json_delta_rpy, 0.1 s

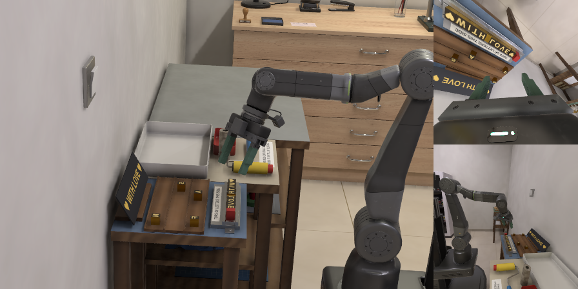R 439 -32 951, 34 29 -89, -65 76 0, 70. Base. Camera 453 1638 1711, 2 -92 -39, -100 -4 4

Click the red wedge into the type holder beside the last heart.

{"arm": {"position": {"x": -0.3, "y": -5.4, "z": -0.2}, "rotation": {"roll": -0.5, "pitch": 0.9, "yaw": -5.3}}}
